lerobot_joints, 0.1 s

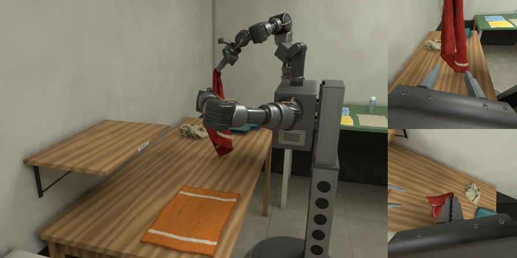R joints 167 2 -112 104 -69 32 -27, 454 -58 524, 63 -13 -76, 38 -80 45, 4. L joints 110 58 -101 130 -23 15 79, 447 111 321, 14 -88 -46, -97 -2 -26, 58. Torso joints 693. Base. Camera -24 1668 765, 32 -89 -31, -94 -34 -2
{"right_j1.pos": 166.7, "right_j2.pos": 2.3, "right_j3.pos": -111.8, "right_j4.pos": 104.3, "right_j5.pos": -69.5, "right_j6.pos": 32.3, "right_j7.pos": -27.3, "right_grip.pos": 4, "left_j1.pos": 110.0, "left_j2.pos": 58.4, "left_j3.pos": -100.9, "left_j4.pos": 130.0, "left_j5.pos": -23.4, "left_j6.pos": 14.6, "left_j7.pos": 79.2, "left_grip.pos": 53, "t1.pos": 693.5, "forward.pos": 0.0, "left.pos": 0.0, "turn_left.pos": 0.0}

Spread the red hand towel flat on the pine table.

{"right_j1.pos": 166.8, "right_j2.pos": 2.3, "right_j3.pos": -111.8, "right_j4.pos": 104.3, "right_j5.pos": -69.5, "right_j6.pos": 32.3, "right_j7.pos": -27.5, "right_grip.pos": 2, "left_j1.pos": 110.0, "left_j2.pos": 58.4, "left_j3.pos": -100.9, "left_j4.pos": 130.0, "left_j5.pos": -23.4, "left_j6.pos": 14.6, "left_j7.pos": 79.2, "left_grip.pos": 53, "t1.pos": 693.5, "forward.pos": 0.0, "left.pos": 0.0, "turn_left.pos": 0.0}
